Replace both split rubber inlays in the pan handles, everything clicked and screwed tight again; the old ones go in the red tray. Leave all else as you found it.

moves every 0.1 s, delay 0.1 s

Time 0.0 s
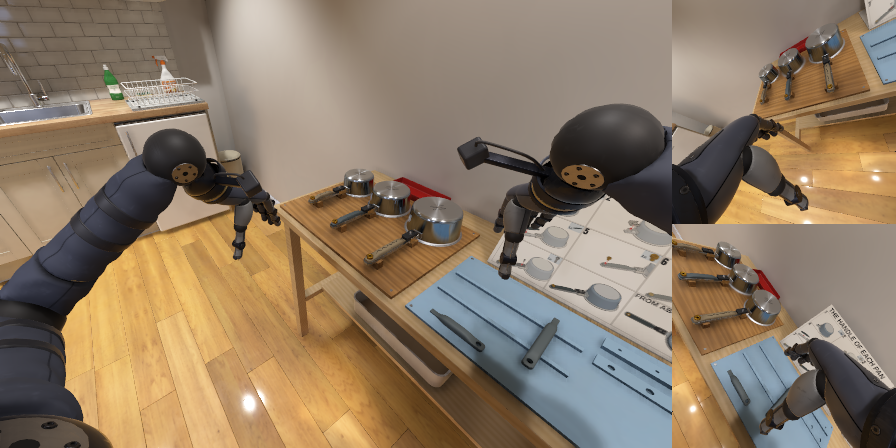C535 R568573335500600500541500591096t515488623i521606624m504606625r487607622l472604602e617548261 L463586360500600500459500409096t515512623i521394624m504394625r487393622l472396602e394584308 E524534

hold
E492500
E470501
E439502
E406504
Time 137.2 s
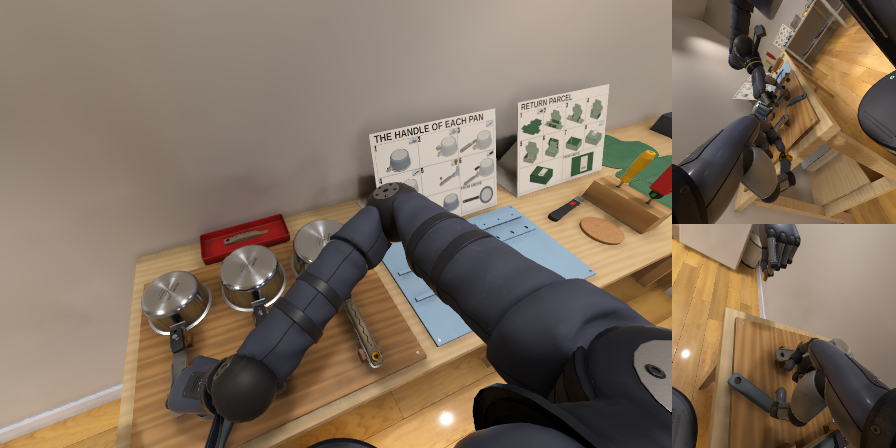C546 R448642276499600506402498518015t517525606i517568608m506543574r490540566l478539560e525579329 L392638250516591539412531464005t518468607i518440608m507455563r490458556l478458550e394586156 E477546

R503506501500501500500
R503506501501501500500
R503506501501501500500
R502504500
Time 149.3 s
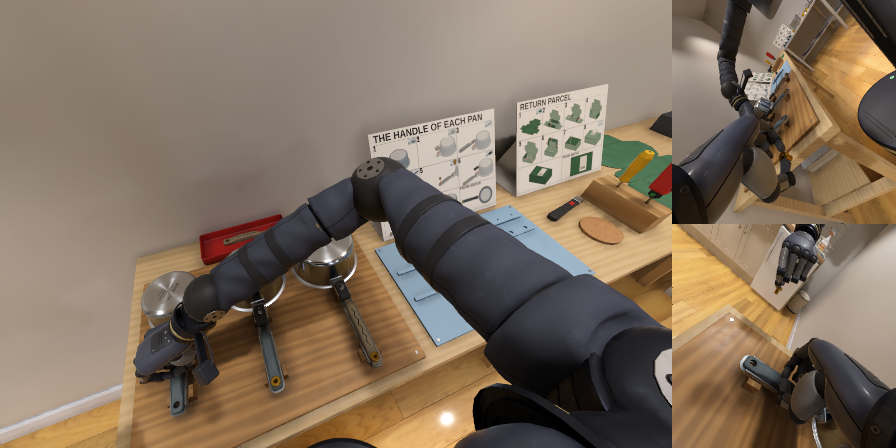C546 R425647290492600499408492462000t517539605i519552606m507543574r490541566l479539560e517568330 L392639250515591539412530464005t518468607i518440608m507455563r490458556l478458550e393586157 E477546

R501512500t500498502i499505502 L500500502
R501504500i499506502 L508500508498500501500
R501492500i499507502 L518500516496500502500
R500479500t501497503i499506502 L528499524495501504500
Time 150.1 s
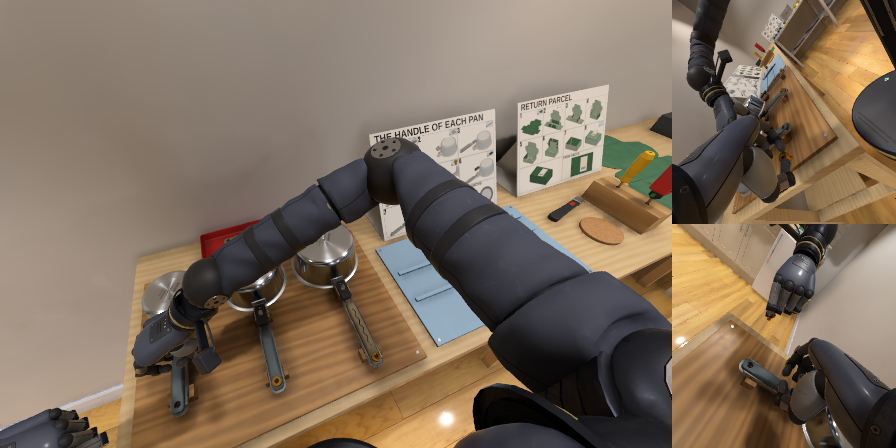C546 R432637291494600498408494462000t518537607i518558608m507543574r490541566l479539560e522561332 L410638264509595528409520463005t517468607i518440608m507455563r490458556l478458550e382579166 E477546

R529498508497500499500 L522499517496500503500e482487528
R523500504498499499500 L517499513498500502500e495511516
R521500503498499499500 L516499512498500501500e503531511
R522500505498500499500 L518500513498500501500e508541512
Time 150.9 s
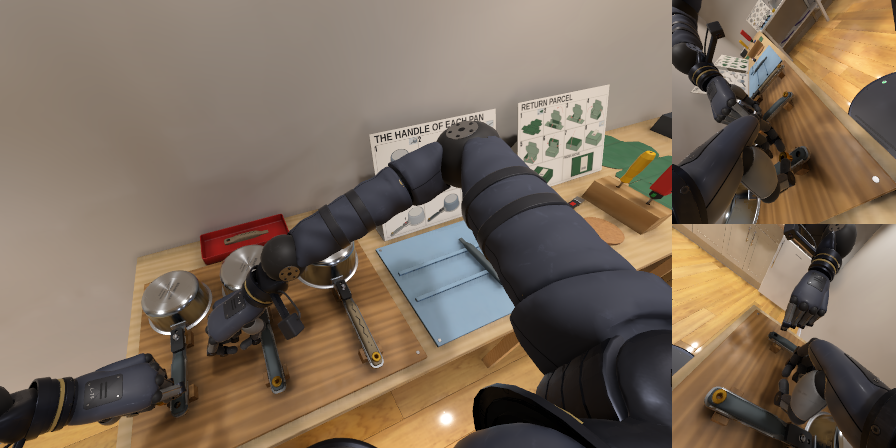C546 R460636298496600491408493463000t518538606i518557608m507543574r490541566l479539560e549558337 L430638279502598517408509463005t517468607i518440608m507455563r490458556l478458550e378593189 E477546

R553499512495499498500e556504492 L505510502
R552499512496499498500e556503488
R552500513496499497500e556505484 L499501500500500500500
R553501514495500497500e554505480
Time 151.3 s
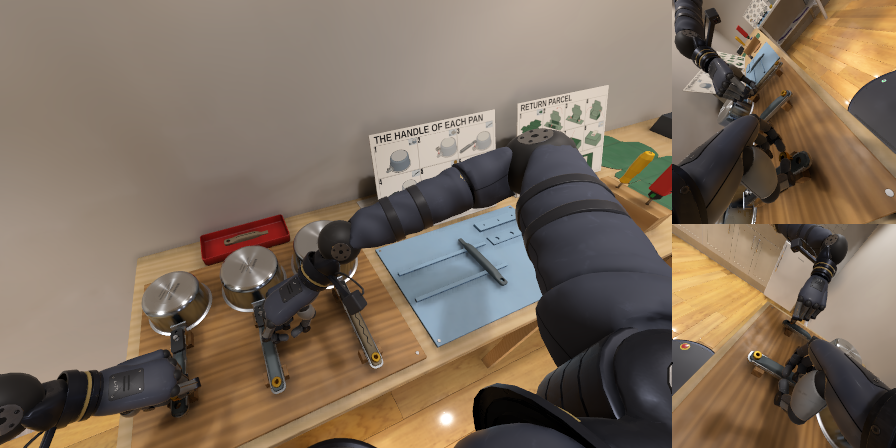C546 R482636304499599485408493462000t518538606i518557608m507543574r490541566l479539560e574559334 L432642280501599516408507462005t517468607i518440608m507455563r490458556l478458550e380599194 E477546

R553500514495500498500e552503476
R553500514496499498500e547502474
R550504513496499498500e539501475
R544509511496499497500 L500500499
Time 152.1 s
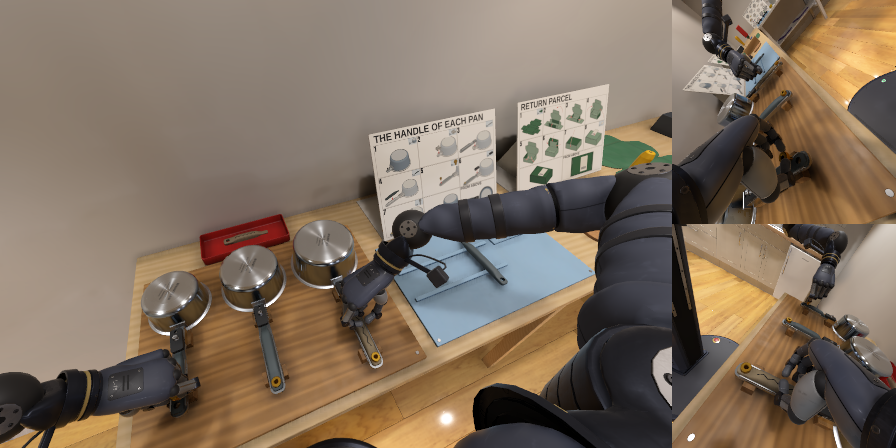C546 R515642311503597475408493462000t518538606i518557608m507543574r490541566l479539560e604563318 L432642280501599516408507462005t517468607i518440608m507455563r490458556l478458550e379599193 E477546

hold
hold
hold
L500500500496500499500
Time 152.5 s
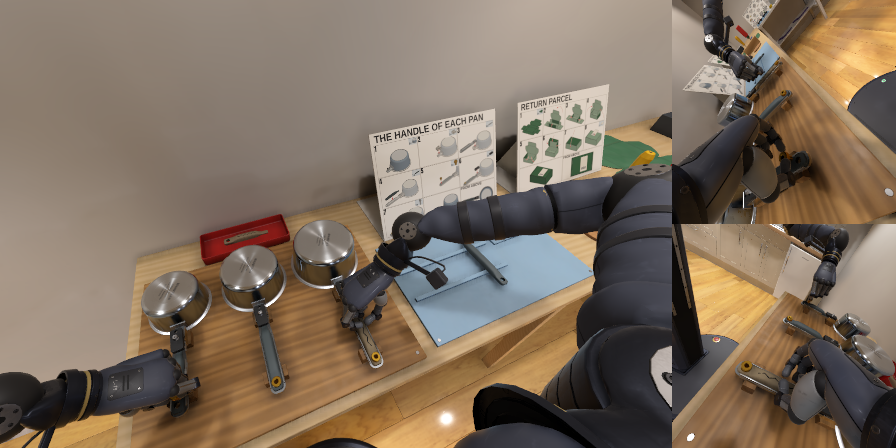C546 R515643312503597475408493462000t518538606i518557608m507543574r490541566l479539560e604563318 L432642280501599516408507462005t517468607i518440608m507455563r490458556l478458550e379599193 E477546

L499501500491500497500
L499501500487500496500
L499502499484501496500
L498502499483501495500
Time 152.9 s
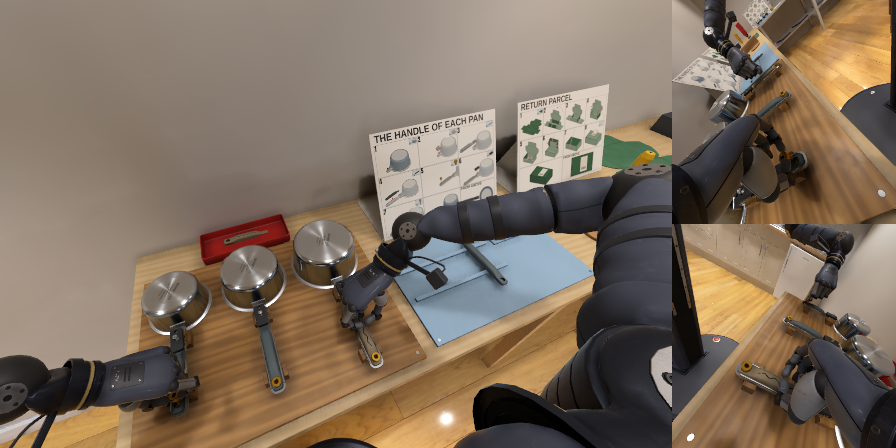C546 R515643312503597475408493462000t518538606i518557608m507543574r490541566l479539560e604563318 L432642279505600502408505462005t517468607i518440608m507455563r490458556l478458550e380601198 E477546

L499501499484501495500
L499501500487500497500t501488494i502512493
R500500500 L499501500491500498500
L500502500495500499500
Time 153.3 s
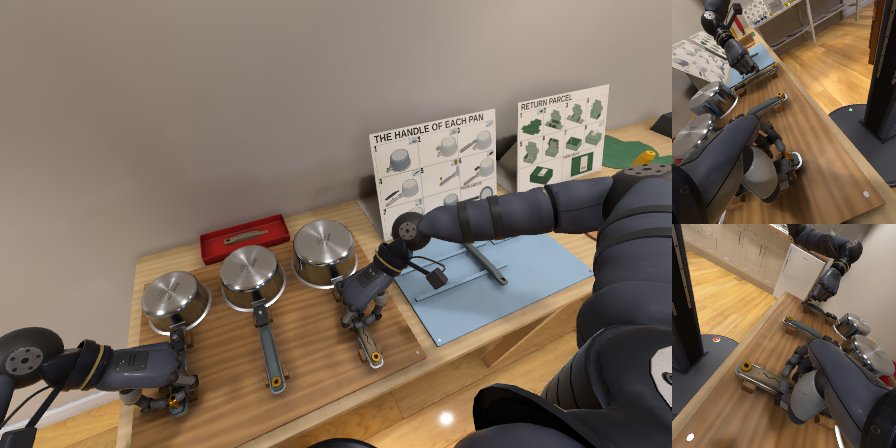C546 R515643312503597475408493462000t518538606i518557608m507543574r490541566l479539560e604563318 L431643278511597480408503461005t517468607i518440608m507455563r490458556l478458550e381604206 E477546

L500503500
hold
L499502501
L499502502
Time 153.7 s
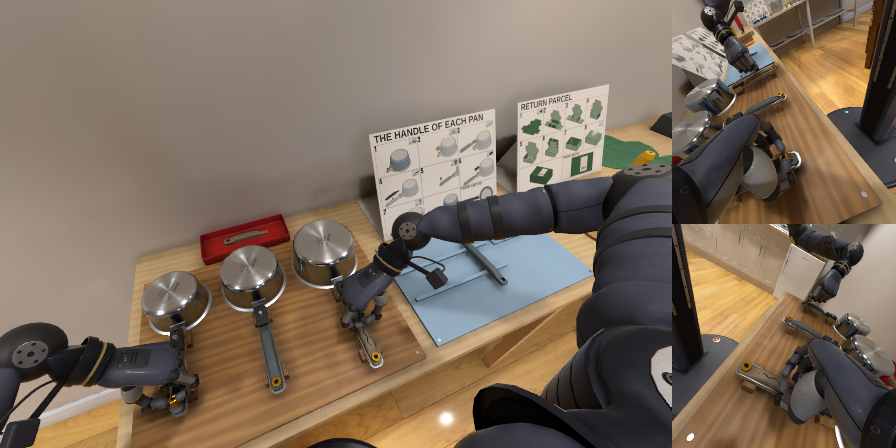C546 R515643312503597475408493462000t518538606i518557608m507543574r490541566l479539560e603563318 L431644278512597477408502462005t518468607i518440608m507455563r490458556l478458550e381604208 E477546

L499502502
hold
L500501501501500500500
L500501500505500502500
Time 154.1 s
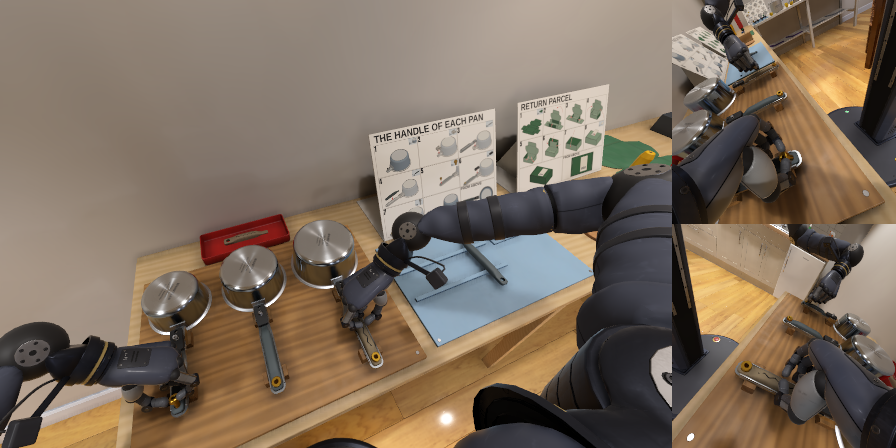C546 R515643312503597475408493462000t518538606i518557608m507543574r490541566l479539560e603563318 L431644279512597478408502462005t518468607i518441608m507455563r490458556l478458550e381605208 E477546

L500501499510500504500
L501501497514500505500
L502501495516500506500
L502501495517500507500
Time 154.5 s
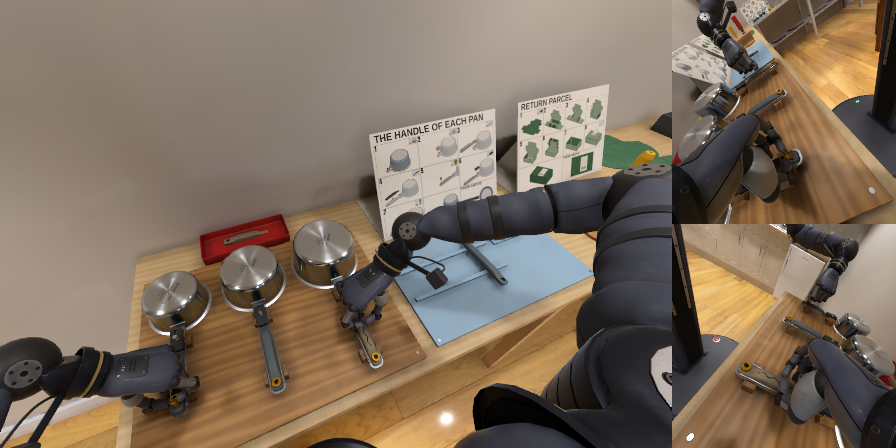C546 R515643312503597475408493462000t518538606i518557608m507543574r490541566l479539560e603563318 L431645279506600493408503462005t518468607i518441608m507455563r490458556l478458550e380603203 E477546

L502501495516500507500
L502501495514500506500
L502501496512500505500
L501501498
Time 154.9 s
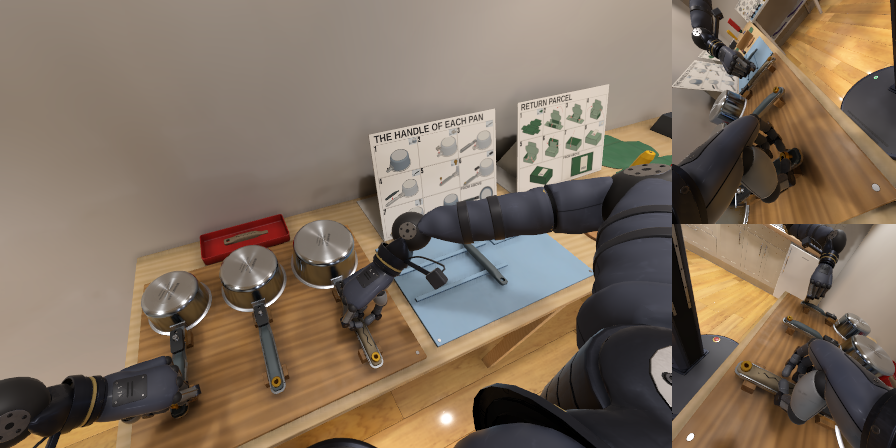C546 R515643312503597475408493462000t518538606i518557608m507543574r490541566l479539560e604563318 L431645278496599515407502462005t517468607i518441608m507455563r490458556l478458550e379599193 E477546

L500501499503500501500
hold
hold
hold
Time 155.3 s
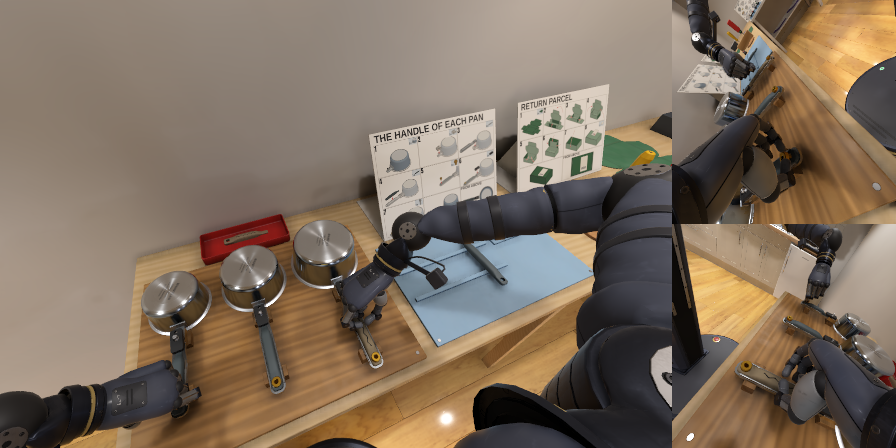C546 R515643312503597475408493462000t518538606i518557608m507543574r490541566l479539560e604563318 L431645278494598520407502463005t517468607i518441608m507455563r490458556l478458550e379597190 E477546

L500502499
L500504500
L501504500
L500503500
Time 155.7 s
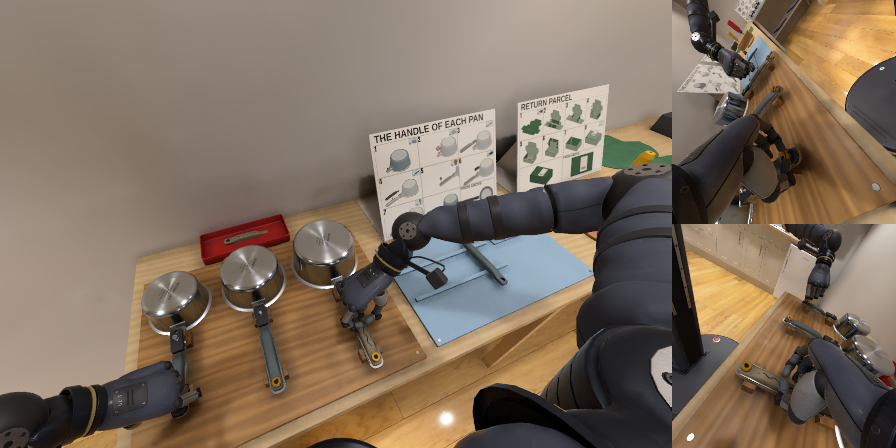C546 R515643312503597475408493462000t518538606i518557608m507543574r490541566l479539560e603563318 L431646278494598520407502463005t517468607i518441608m507455563r490458556l478458550e379597190 E477546

L500503500
hold
hold
L499501499502500493500
L498500498504500487500
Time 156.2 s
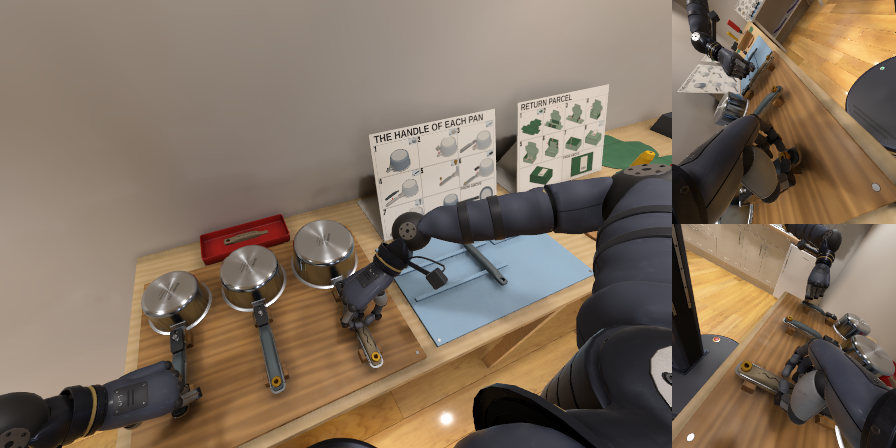C546 R515643312503597475408493462000t518538606i518557608m507543574r490541566l479539560e603563318 L431646278494598520407502463005t517468607i518441608m507455563r490458556l478458550e379597190 E477546

L497500498505500485500
L497500499506500486500
L498501499504500491500
R500500500 L500502500501500498500
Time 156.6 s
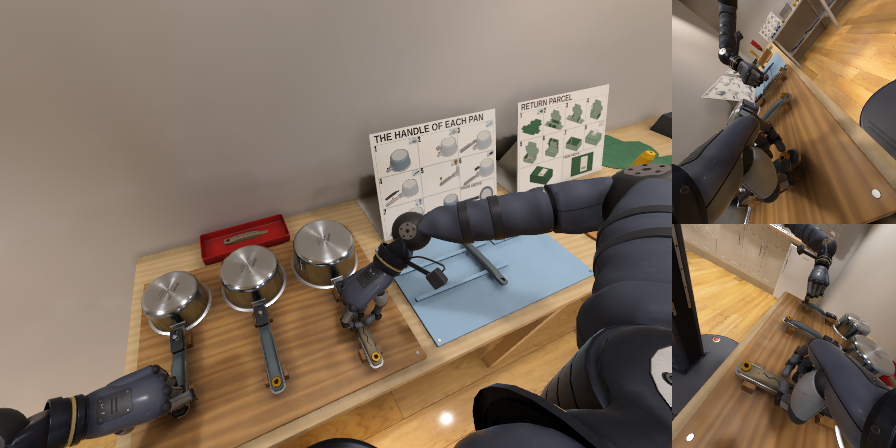C546 R515643312503597475408493462000t518538606i518557608m507543574r490541566l479539560e604563318 L431645277513595527410523464005t517468607i518441608m507455563r490458556l478458550e379593184 E477546

L502502501498500506500
L502502501495500512500
L502502501494500514500
L502502501494500514500
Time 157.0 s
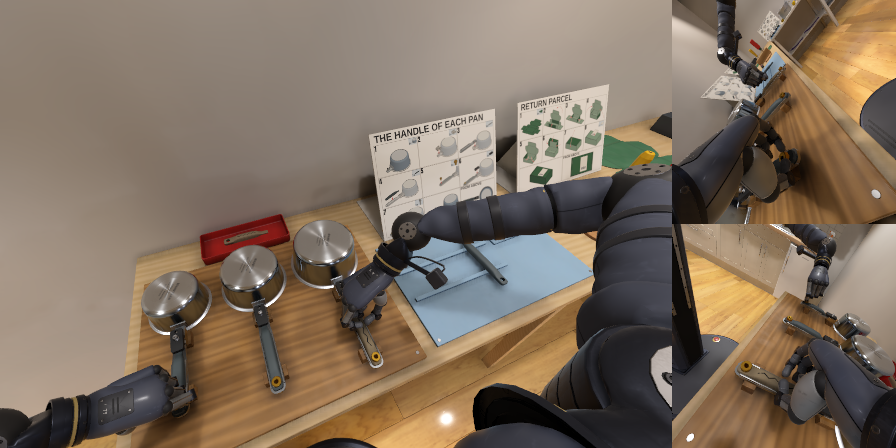C546 R515643312503597475408493462000t518538606i518557608m507543574r490541566l479539560e603563318 L432646278508597525409517463005t517467607i518440608m507455563r490458556l478458550e379594186 E477546

L501502501496500509500
hold
hold
L499505500t502486493i503514491
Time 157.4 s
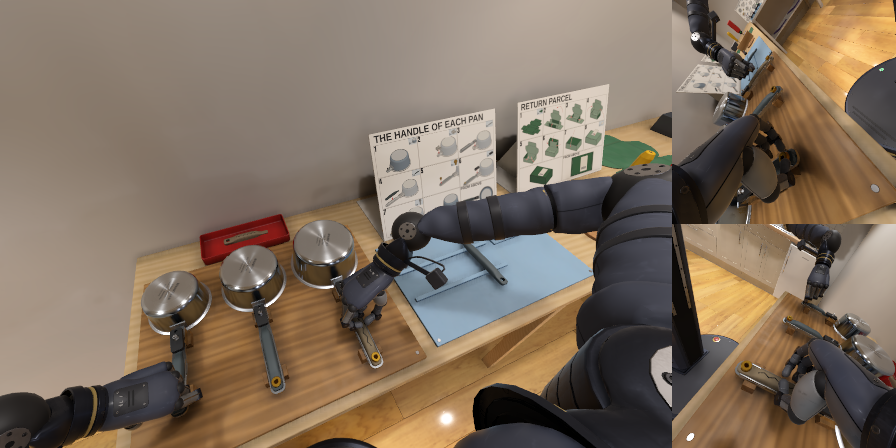C546 R515643312503597475408493462000t518538606i518557608m507543574r490541566l479539560e603563318 L432646277495598520407503463005t517467607i518440608m507455563r490458556l478458550e378596190 E477546

L499508500t503482490i504517488
L500511500i504518488
L500514500
L500514500t502481490i503518490
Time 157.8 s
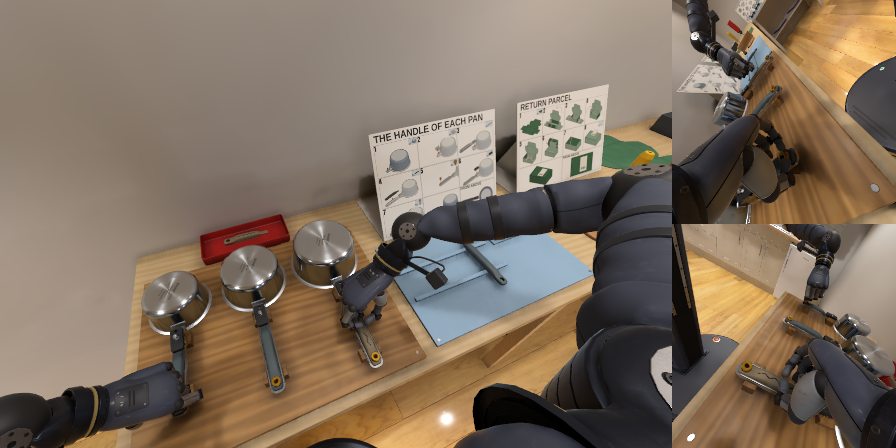C546 R515643312503597476408493462000t518538606i518557608m507543574r490541566l479539560e603563319 L431647278495598520407503463005t517467606i519440607m507455563r490458556l478458550e379597191 E477546

Lt503481490
hold
hold
hold
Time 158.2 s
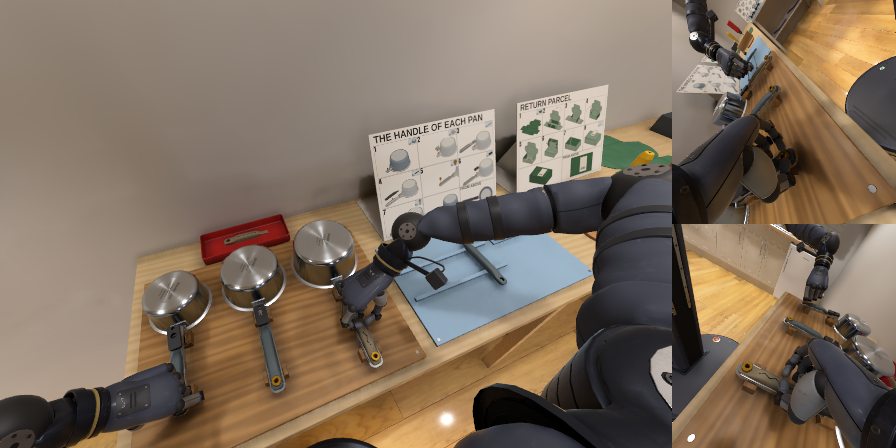C546 R515643312503597476408493462000t518538606i518557608m507543574r490541566l479539560e603563319 L431648278495598521407503463005t517467605i519440607m507455563r490458556l478458550e379597191 E477546

hold
hold
hold
hold
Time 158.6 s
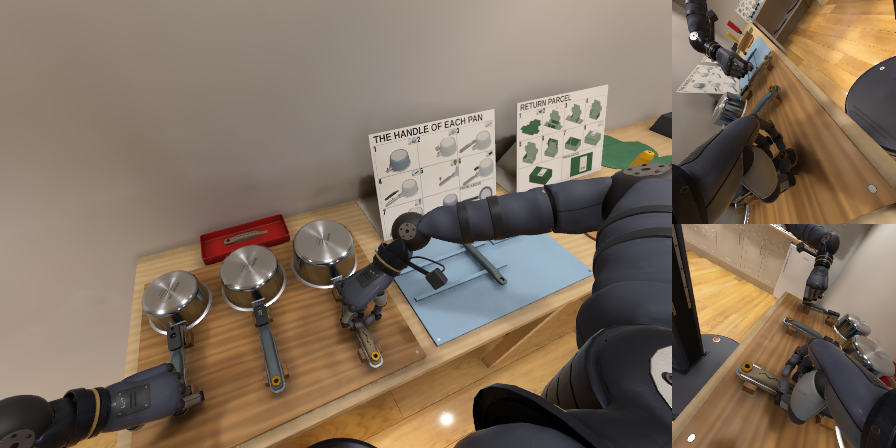C546 R515643312503597476408493462000t518538606i518557608m507543574r490541566l479539560e603563319 L431648278495598521407503463005t517467605i519440607m507455563r490458556l478458550e379597191 E477546

hold
L499508502t501490496i501510496
L499506502t499500500i500501500
L499504502t500502500i500499500
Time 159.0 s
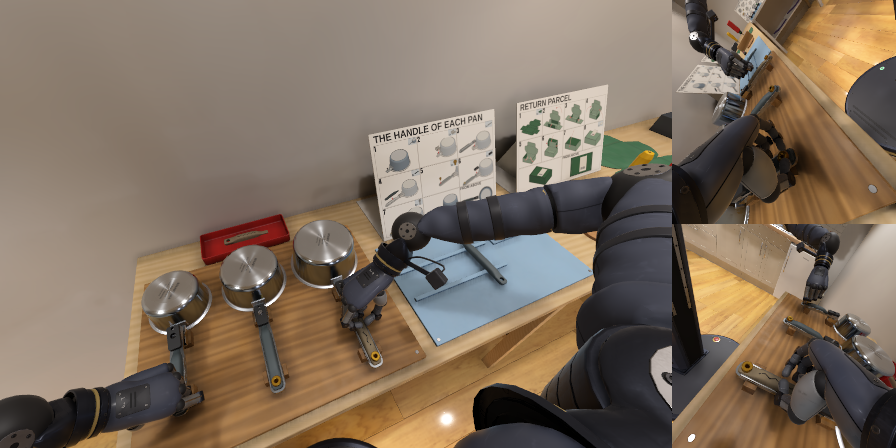C546 R515643312503597476408493462000t518538606i518557608m507543574r490541566l479539560e603563319 L431647278495598520407503463005t517467605i520440607m507455563r490458556l478458550e379597191 E477546

L500503501t500504501i500497500
L500500500t500505501i500496501
L500498500t500504500
L500493500t500503500i499496501m500500501r500500501
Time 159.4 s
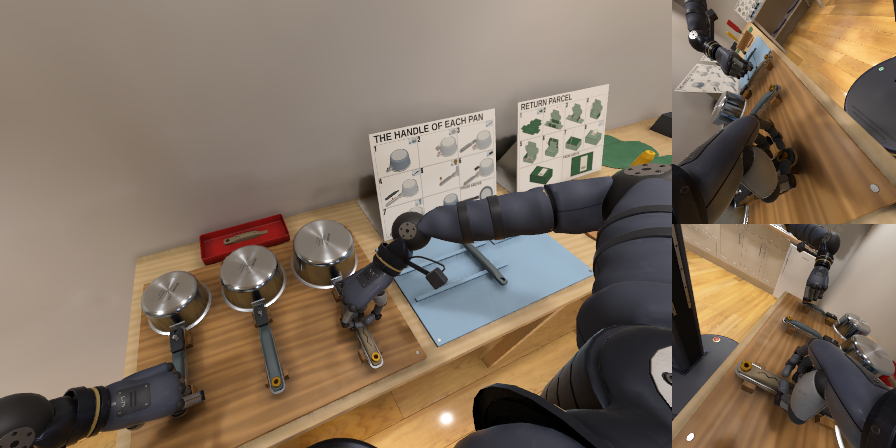C546 R515643312503597475408493462000t518538606i518557608m507543574r490541566l479539560e603563318 L432647278495598519407503463009t517470605i520438606m507455563r490458556l478458550e379597190 E477546

L500487500t500501500m500501505r500503503l500501501
L500486500t500500501i498498500m500502507r500502506l501502505
L500489500m500502508r500501504l501503505
L499494500m500500506r500500503l501501506
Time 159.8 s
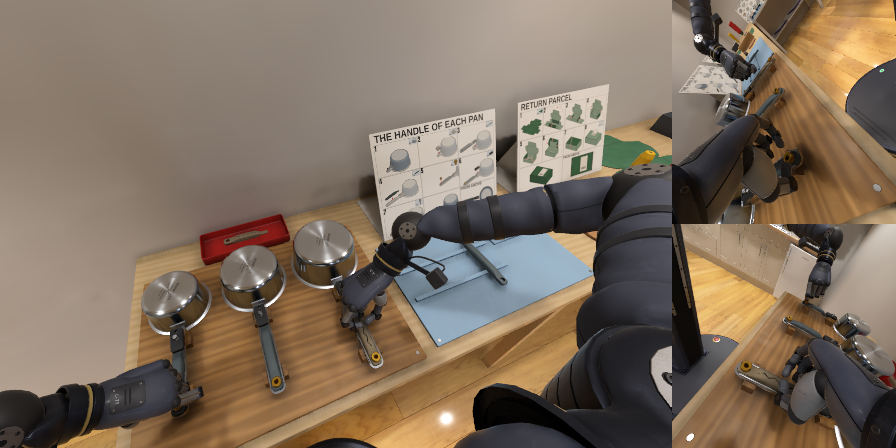C546 R515643312503597475408493462000t518538606i518557608m507543574r490541566l479539560e603563318 L432643278495598520407503463013t517473606i518434607m507456567r490460559l478459552e378595191 E477546

Lm500499504r500499504
Ll500500504
Ll500500502
L502499500m500500501r500501502
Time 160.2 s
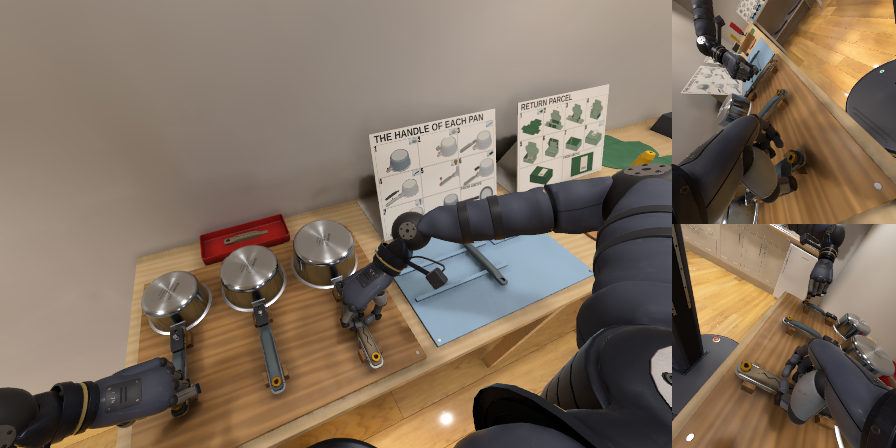C546 R515643312503597475408493462000t518538606i518557608m507543574r490541566l479539560e604563318 L431642278495598520407503463013t517472606i517434607m507456573r490459564l479461558e377594191 E477546

L507492501t500497499i500502499m500501500r500501501
L515485504t500500501i500500501m500500501r500501501
L529488508499500499500t500497500i500502500m500500499
L542495511498500499500t500501501i500500501m500500501
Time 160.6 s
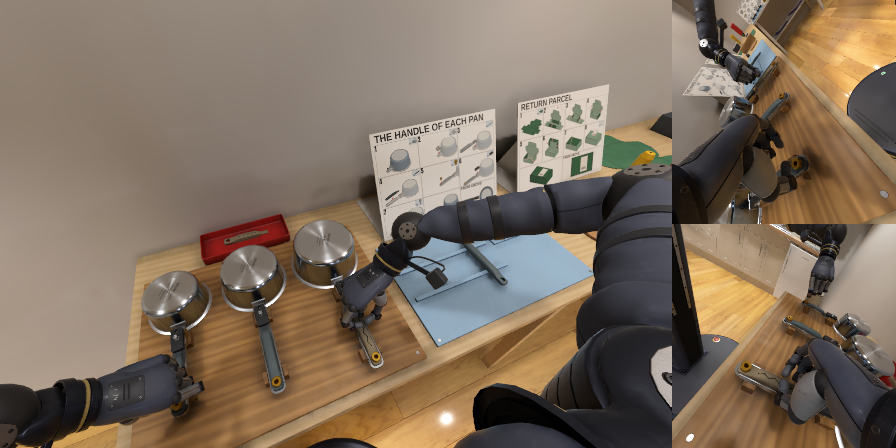C546 R515643312503597475408493462000t518538606i518557608m507543574r490541566l479539560e604563318 L435638278495598520407503463011t517471606i518434607m507457574r490460566l479461559e378596193 E477546

L550499512498500499500
L551499512498500499500t500501500e530541540
L551500512498500498500
L551500512498500498500
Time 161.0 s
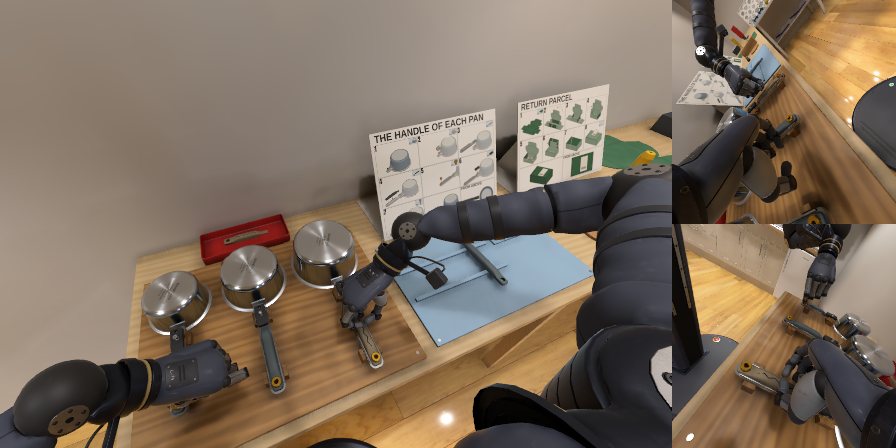C546 R515643312503597475408493462000t518538606i518557608m507543574r490541566l479539560e603563318 L454637283497599516407503463011t517472607i518434608m507457575r490460566l479461559e387612208 E477546

L551499512498500498500
L551499512
L551500512499500499500
L551499512498501498500
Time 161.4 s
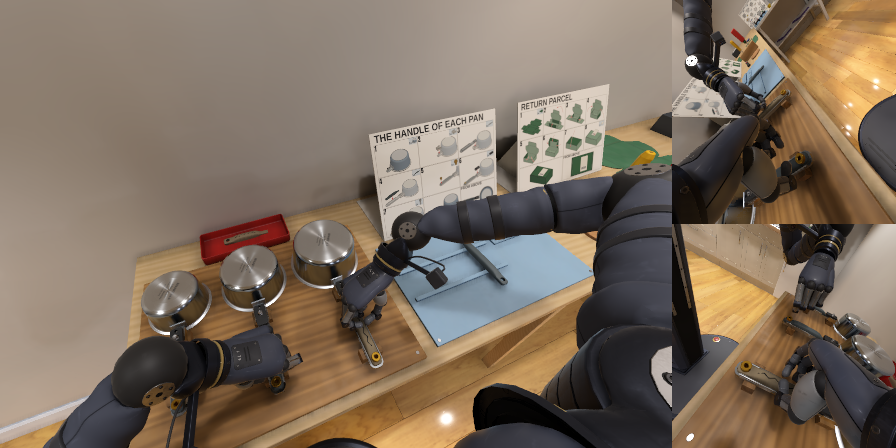C546 R515642312503597475408493462000t518538606i518557608m507543574r490541566l479539560e604563318 L476637288499599513408504462011t517471606i518434608m507457575r490460566l479461559e403623225 E477546

L550499511498501498500
L550499511498500498500e543510526
L550500512e544508523
L550500512499500498500
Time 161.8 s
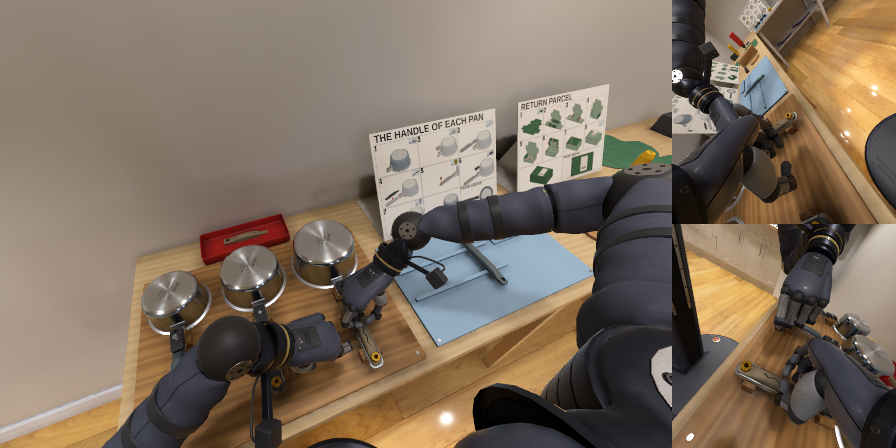C546 R515642312503597475408493462000t518538606i518557608m507543574r490541566l479539560e604563318 L498637293502599510407505463011t517471606i518434608m507457575r490460566l479461559e420628239 E477546

L548502511499500498500
L542505509499500498500
L526511506
L510515503500500499500
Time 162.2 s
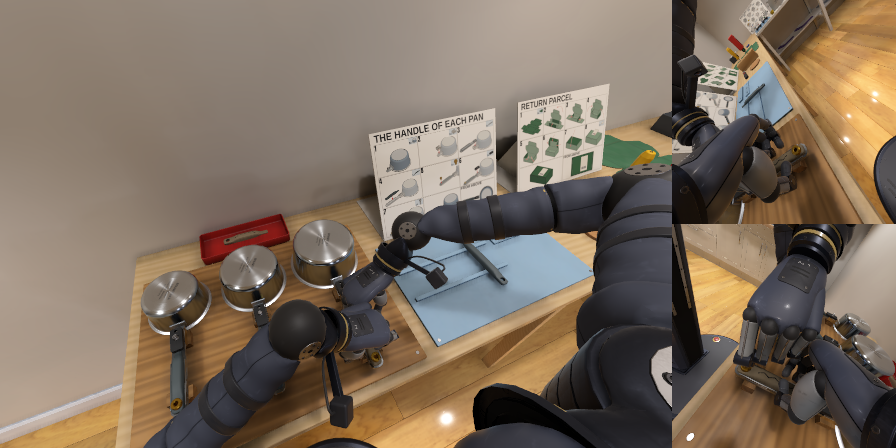C546 R515642312503597475408493462000t518538606i518557608m507543574r490541566l479539560e603563318 L518638298504600508407506463011t517471606i518434608m507457575r490460566l479461559e437629247 E477546

L501512500
hold
hold
hold
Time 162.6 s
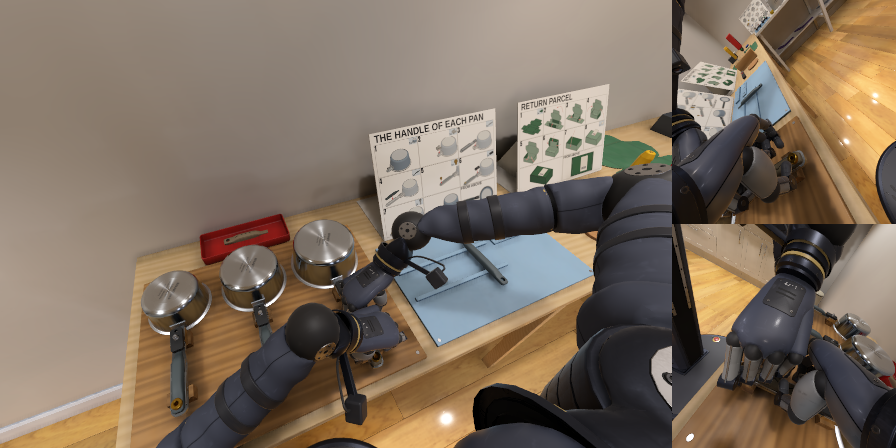C546 R515642312503597475408493462000t518538606i518557608m507543574r490541566l479539560e604563318 L521642298504600507408507463011t517471606i518434608m507457575r490460566l479461559e438630246 E477546

hold
hold
R499508499 L500504498
R498515499 L500508497
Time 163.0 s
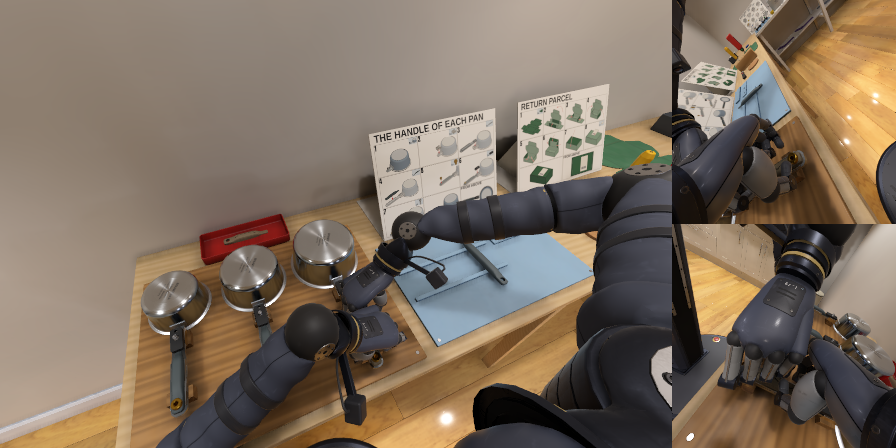C546 R515642312503597475408493462000t518538606i518557608m507543574r490541566l479539560e603563318 L521642298505600508408507463011t517471606i518434608m507457575r490460566l479461559e438630246 E477546

R499518498 L500510497
R500515499 L500509498
R501513498t499497502i500499500 L500506498
Rt499501501i500496499m500500499r500500499l500500499
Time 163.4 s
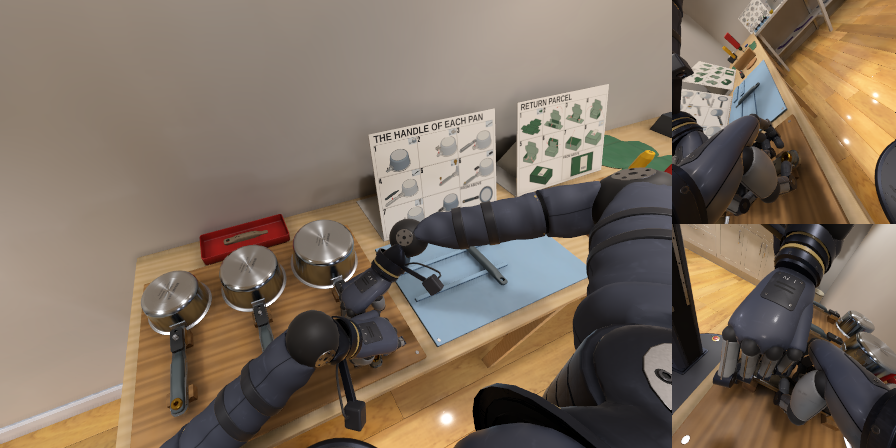C546 R515647312502597476408493462000t519538603i519557607m507543574r490541566l479539560e602566319 L521646298504600508408507463011t517471606i518434608m507457575r490460566l479461559e437631244 E477546

R501511499499500499500m500500498r500500498l500500498
Rm500500497
Rr500500498
Rl501500499
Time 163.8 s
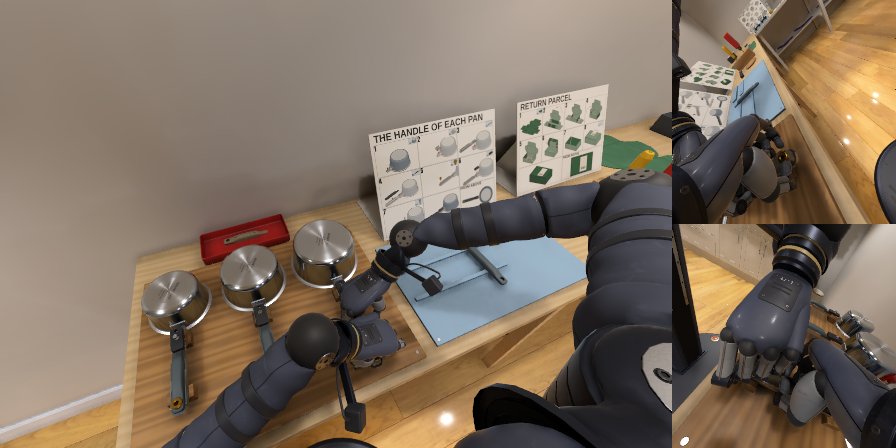C546 R514647312502597475408493463000t519537602i519557606m507543572r490541564l478539558e602566320 L521647297504600508408507463011t517471606i518434608m507457575r490460566l479461559e437631244 E477546

L500500502
L499499503
hold
hold
hold
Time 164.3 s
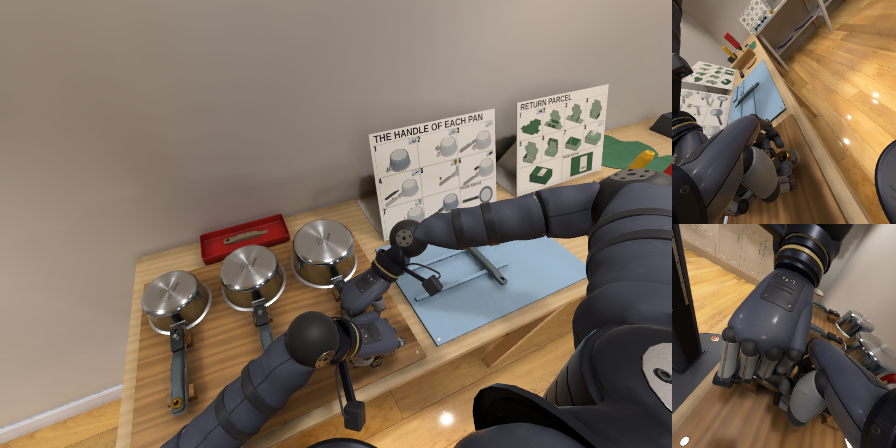C546 R514647312502597475408493463000t519537602i519557606m507543571r490541563l479539557e602566320 L521646298505600508408507463011t517471606i518434608m507457575r490460566l479461559e437631245 E477546

L500502501t500495500i500505500
L500503501
L500503501i500505500
Lt500502500i500505500
Li501505500
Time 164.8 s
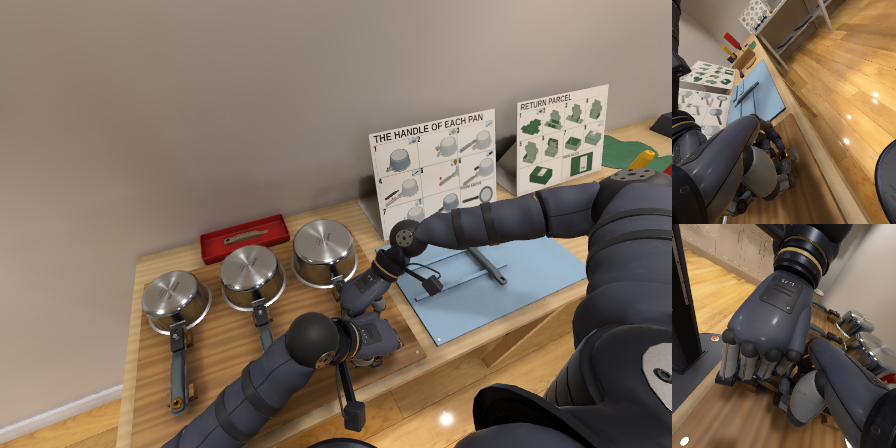C546 R515647312502597476408493463000t519537602i519557606m507543571r490541563l479539557e602566320 L521647298504600508408507463006t517468607i518439608m507457575r490460566l479461559e437631244 E477546

Lt501498498i501504498m500500499
Lt501489495i502510493m500500497r500499498l500500498
Lt502481490i503516488r500500497
Lt502480489i504519486m500500497l501500497
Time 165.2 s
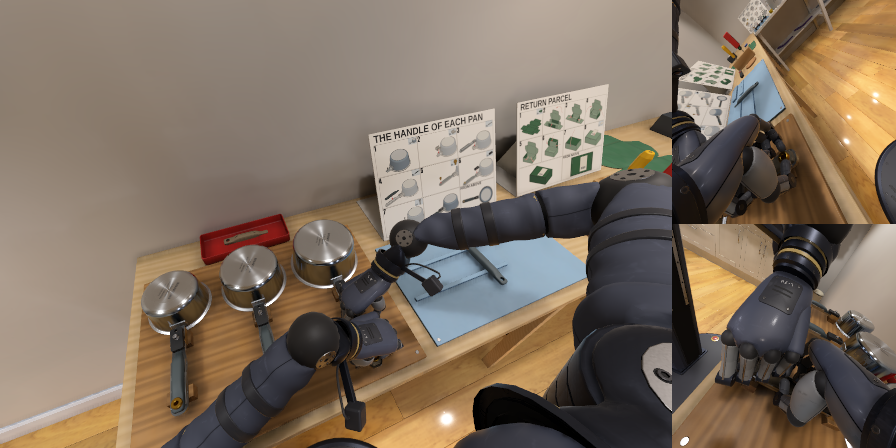C546 R514647312502597475408493463000t519537602i519557606m507543571r490541563l479539557e602566320 L521647298504600508408507463006t517469606i518440608m507457573r490460565l479461559e437631244 E477546

Lt502484491i504517489m500500497r500500497
Li503517488m500500497r500500497l501499498
L500498501t502482490i504519487m500500497l500500498
L500495502m500500497r500500497l500500498
